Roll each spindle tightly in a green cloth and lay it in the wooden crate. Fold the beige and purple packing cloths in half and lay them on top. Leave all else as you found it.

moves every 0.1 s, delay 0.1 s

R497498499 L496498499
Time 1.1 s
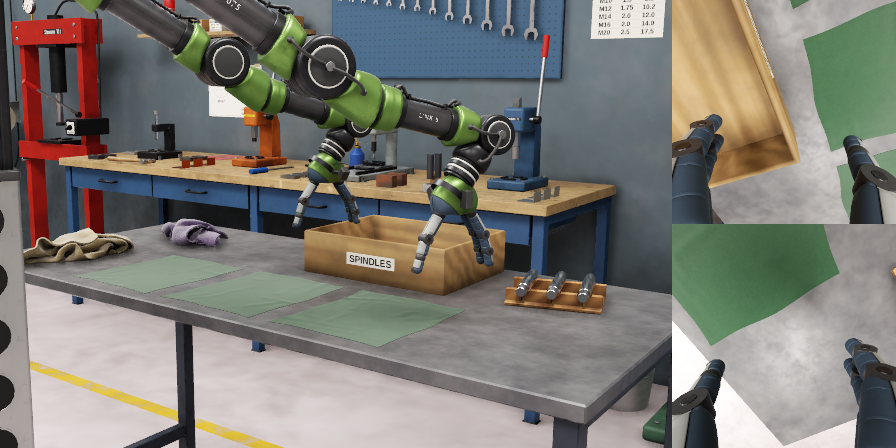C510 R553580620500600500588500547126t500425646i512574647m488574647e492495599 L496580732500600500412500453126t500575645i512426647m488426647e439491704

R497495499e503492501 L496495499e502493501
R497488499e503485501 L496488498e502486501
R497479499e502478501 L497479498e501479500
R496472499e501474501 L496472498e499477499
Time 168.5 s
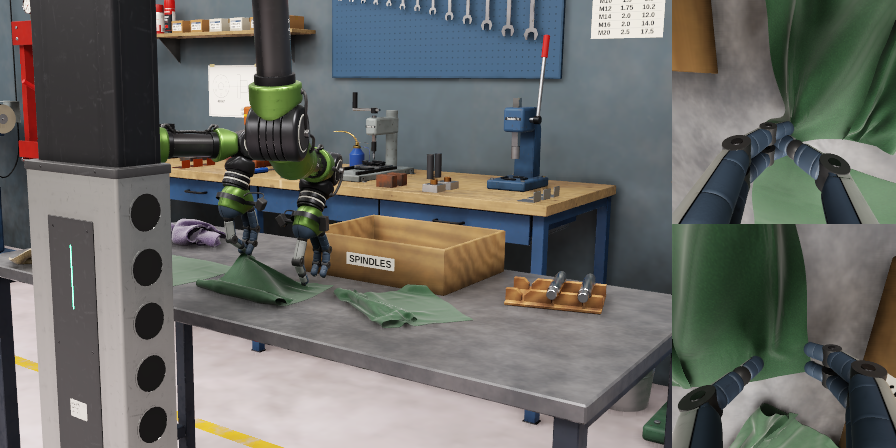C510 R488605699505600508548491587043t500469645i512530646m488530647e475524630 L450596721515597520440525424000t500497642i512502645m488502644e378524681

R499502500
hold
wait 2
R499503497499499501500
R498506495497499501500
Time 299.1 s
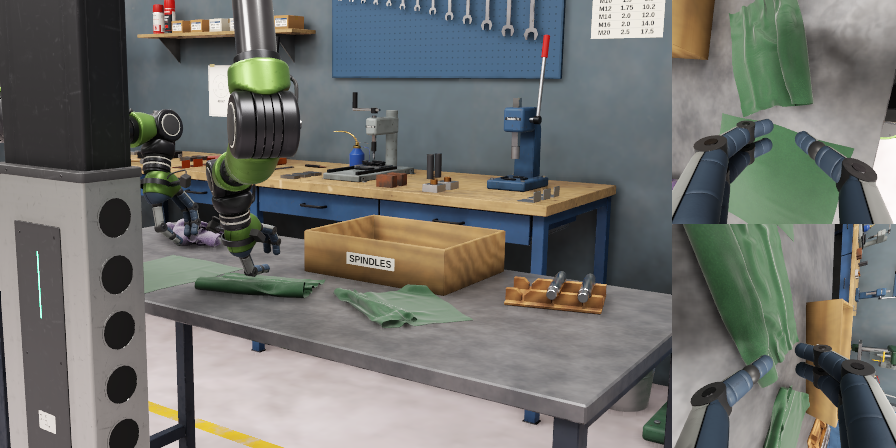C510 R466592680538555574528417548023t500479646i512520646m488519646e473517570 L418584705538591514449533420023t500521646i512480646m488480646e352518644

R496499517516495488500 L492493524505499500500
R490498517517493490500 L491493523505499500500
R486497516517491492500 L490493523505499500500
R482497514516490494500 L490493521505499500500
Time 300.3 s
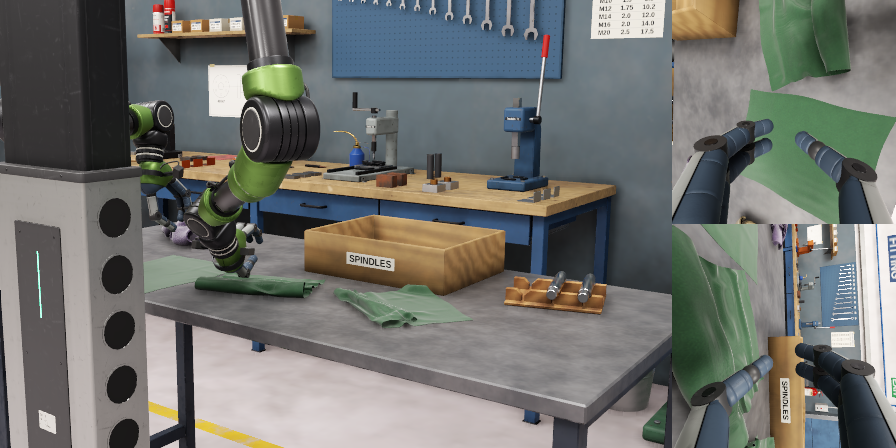C510 R457590691529517594505402517023t500479646i512520646m488519646e479519578 L412579720538589524451541423023t500521646i512480646m488480646e360519644

hold
hold
Rt500503501i500499501m500500501
Rt500516501i500494502m500494502
Rt500537497i500495508m500499508
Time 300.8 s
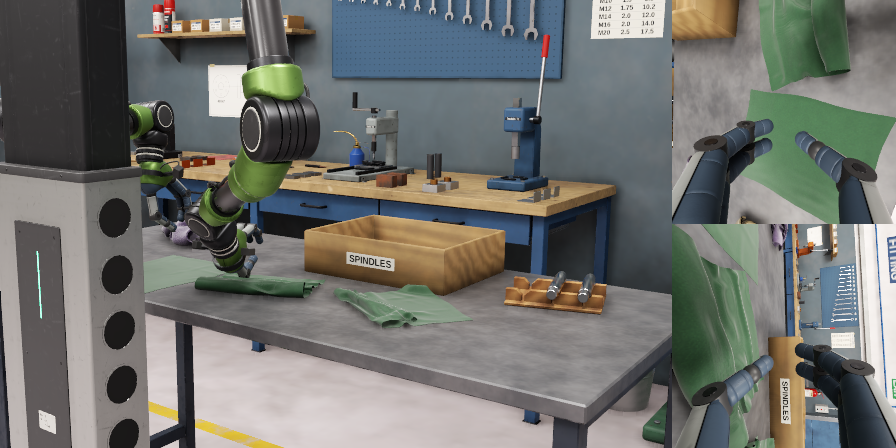C510 R457590691529517594505402517023t500480646i512520646m488520646e479519577 L412579720538589524451541423023t500521646i512480646m488480646e360519644

Rt500553487i500496509m500493508
Rt500547482i500492505m500492506
Rt500530484i500493501m500492502
Rt500518488i500492500m500491500
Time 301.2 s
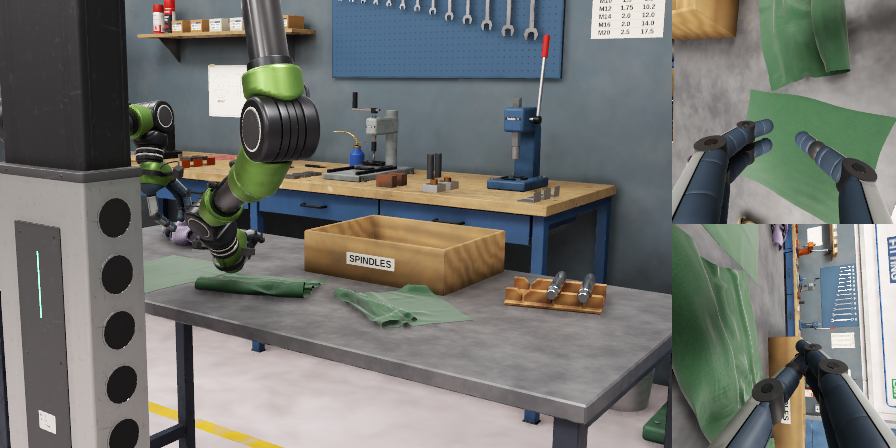C510 R457590691529517594505402517000t500521644i512523657m488523657e479519577 L412579720538589524451541423023t500521646i512480646m488480646e360519644

Rt500516489m500492499
Rt500514490i500492500m500492500
R500501500499500500500i500492500
R499502499497500501500t500514489i500494500m500492499
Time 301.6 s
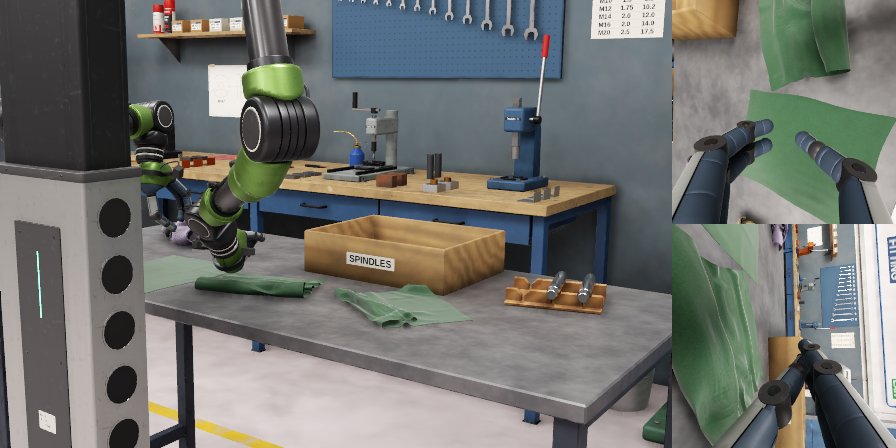C510 R457590691529517594505402517000t500522643i512525658m488525658e479519577 L412579720538589524451541423023t500521646i512480646m488480646e360519644

R499505499494500502500i500492499m500495500
R499508498492500503500t500515487i500492499
R499511497489500503500t500515487i500493499m500493500
R499513497487500504500t500516486i500489499m500494500
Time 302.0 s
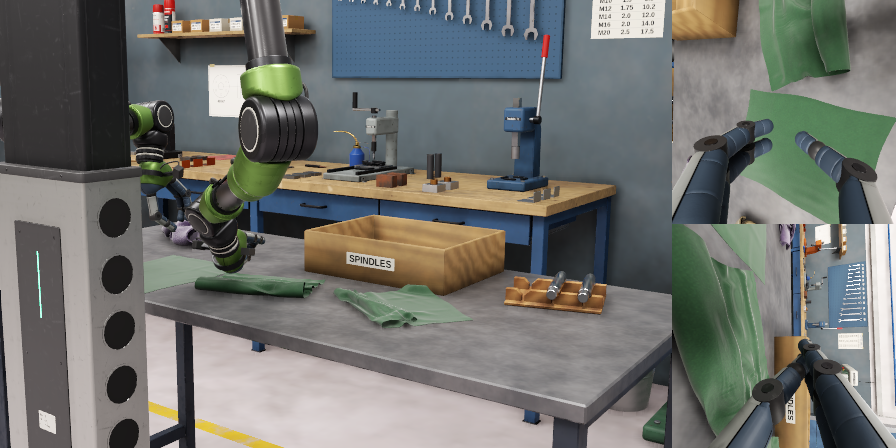C510 R457592691528524593507403523000t500522642i512525658m488526658e478519577 L412579720538589524451541423023t500521646i512480646m488480646e360519644

R499515497485500504500t500518485i500488499m500491499
R499515497484500505500t500515487i500486499m500492499
R499515497484500505500t500515486i500492499m500491499
R499515497484500505500t500516485i500493499m500490499
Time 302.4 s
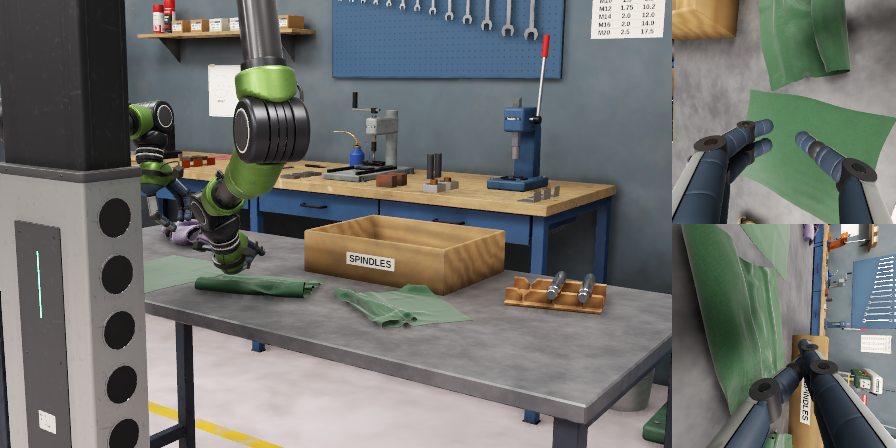C510 R457597690527540588511408539000t500522642i512524658m488525658e476519577 L412579720538589524451541423023t500521646i512480646m488480646e360519644

R498516497486500505500i500495500m500490499
R498516498488500504500i500491499
R499516498491500503500i500490499m500491499
R500516499t500515485i500491499m500492499
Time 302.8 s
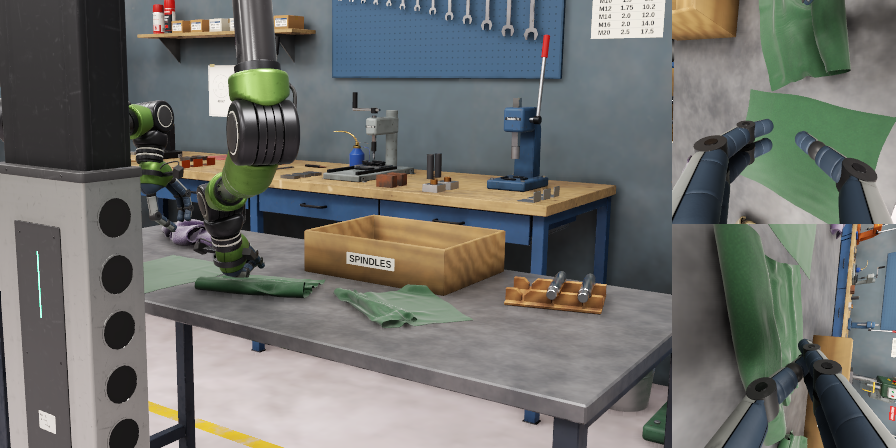C510 R456603689524554580516416552000t500522641i512525658m488524658e472520579 L412579720538589524451541423023t500521646i512480646m488480646e360519644

R500514499
R500512499
R500508499i500492499m500491499
hold
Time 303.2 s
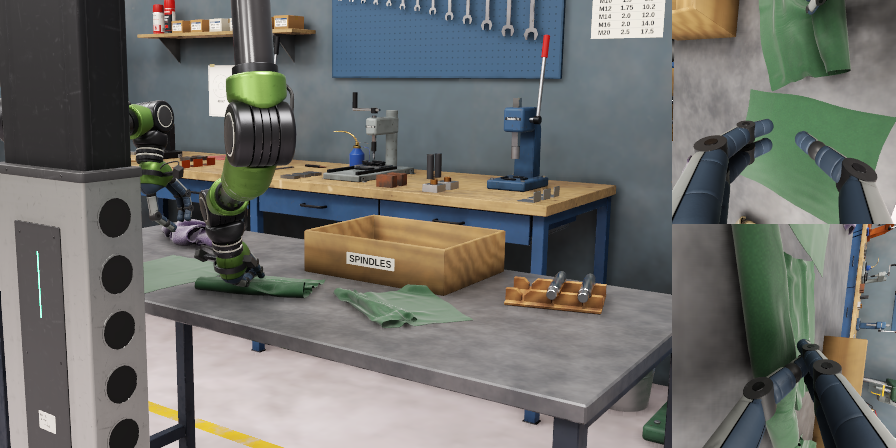C510 R456607688524557579517418555000t500521640i512524658m488524658e471521582 L412579720538589524451541423023t500521646i512480646m488480646e360519644

Ri500492499
Rt500516486i500491499
Rt500517487i500490499m500491499
Rt500517488i500489499m500490499
Ri500490499
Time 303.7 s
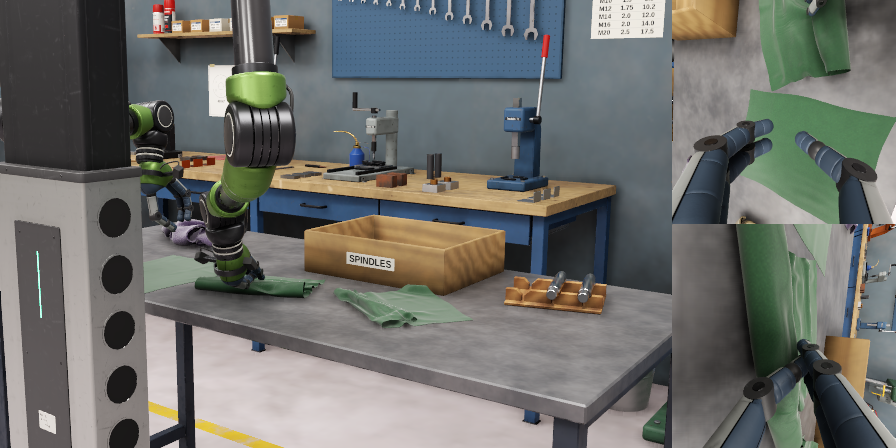C510 R456608688524557579517418555000t500521640i512524658m488524658e471521582 L412579720538589524451541423023t500521646i512480646m488480646e360519644

Rt500517488i500491499
R499499500i500491499m500491499
R499499499t500518487i500490499
Rt500518486i500489499
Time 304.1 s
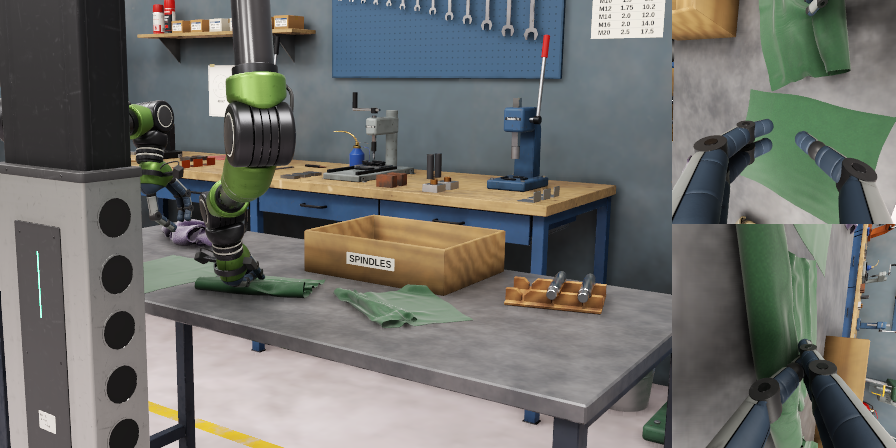C510 R456608688524557579517418555000t500522642i512525658m488524658e471521582 L412579720538589524451541423023t500521646i512480646m488480646e360519644

Rt500518487m500490499
Rt500516488i500490499
Rt500518485i500491499m500490499
Rt500515487m500490499
R500500500t500514488
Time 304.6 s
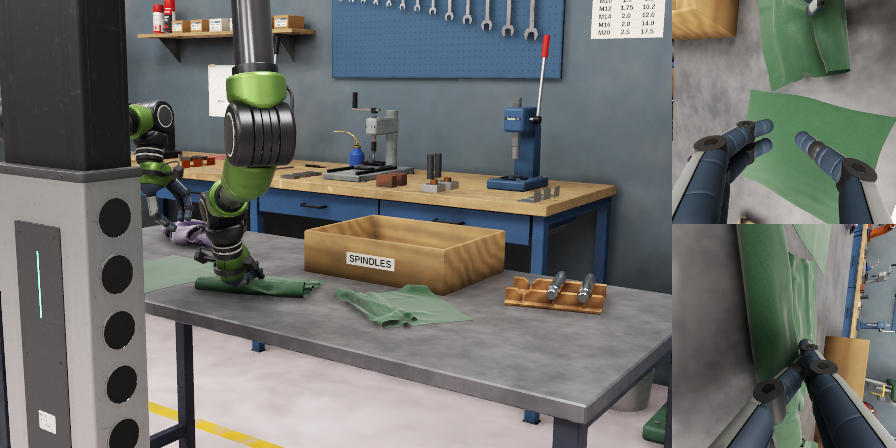C510 R456608688524557579517418555000t500523642i512526658m488526658e471521582 L412579720538589524451541423023t500521646i512480646m488480646e360519644

R501500502t500514488m500491499
R501499504t500517486
R502499507t500515487
R503499510t500515488m500491499
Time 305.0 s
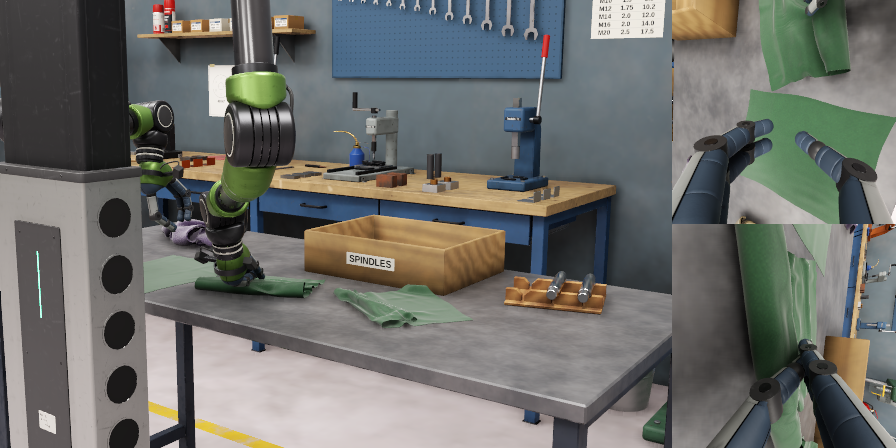C510 R456608689524557579517418555000t500522642i512525658m488525658e470521582 L412579720538589524451541423023t500521646i512480646m488480646e360519644

R504500513m500490499
R505500515
R505500516t500514489m500491499
R505499517i500491498m500492499
